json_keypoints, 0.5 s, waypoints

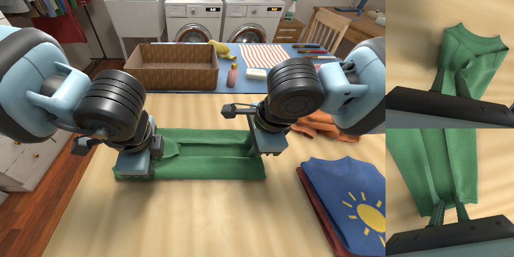R 474 -151 829, 16 0 -99, 99 2 16, 25. L 418 106 836, 15 0 -99, 99 1 15, 25. Base. Camera 232 1 1174, 67 1 -75, 2 -100 0
{"right": {"points": [455.5, -150.7, 947.2, 452.2, -151.4, 825.1, 496.8, -150.4, 832.3]}, "left": {"points": [400.1, 106.3, 954.4, 440.3, 106.5, 839.2, 396.1, 105.9, 832.4]}, "base": [0.0, 0.0, 0.000]}

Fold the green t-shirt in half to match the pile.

{"right": {"points": [474.3, -150.3, 1024.2, 444.3, -151.8, 904.2, 504.5, -150.5, 904.2]}, "left": {"points": [417.0, 107.1, 1025.9, 446.3, 106.7, 905.8, 386.6, 105.9, 906.1]}}
